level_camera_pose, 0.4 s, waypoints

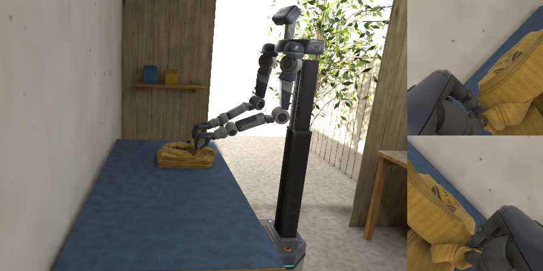R -22 572 2131, -45 89 -6, -84 -45 -31, 0, tips 15 35 123, 22 47 125, 4 44 124, -13 47 122, -27 49 109. L 1 572 1908, -45 89 -6, 89 45 -10, 0, tips 17 -33 124, 21 -47 125, 8 -47 126, -12 -47 121, -27 -49 110. Base. Camera 1494, 2 25 97, 100 -7 0
R495643783455589494416455469000t500500500i500500500m500500500r500500500l500500500 L500643727455589494589545490000t500500500i500500500m500500500r500500500l500500500 B500500500

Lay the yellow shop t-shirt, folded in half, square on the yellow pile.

R499649783451587494418451469000t503532484i497482490m501493496 L504649727451587494587548490000t503466485i497519490m498509493l500499500 B500501500
